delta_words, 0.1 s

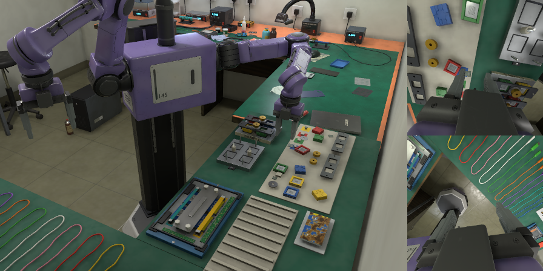R -395 473 803, 0 100 0, -88 0 -47, 94. L 289 691 1119, -1 100 -1, -88 0 48, 45. Base. Camera 1563, 0 53 85, 100 1 0

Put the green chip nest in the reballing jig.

R right 0 tipaway 0 L right 72 down 8 away 30 tipaway 0 B500500500
